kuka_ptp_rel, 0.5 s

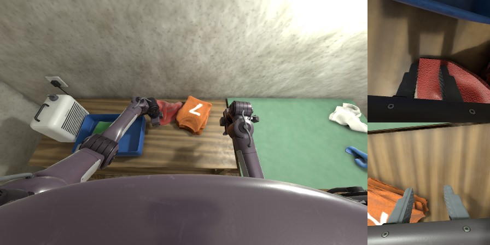R joints -5 4 -7 111 14 -97 -96, 443 -211 152, 14 0 -99, -99 0 -14, 44. L joints 36 10 -31 41 -45 -57 -17, 567 171 -4, 7 1 -100, 98 18 7, 30. Torso joints 845. Base. Head 0 60. Camera 121 0 779, 50 0 -87, 0 -100 0

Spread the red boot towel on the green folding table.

R: PTP_REL {A1 0.17, A2 -0.03, A3 0.02, A4 -0.19, A5 -0.02, A6 -0.03, A7 -0.01}
L: PTP_REL {A1 0.47, A2 -0.41, A3 -0.36, A4 -1.42, A5 0.79, A6 0.64, A7 -0.73}
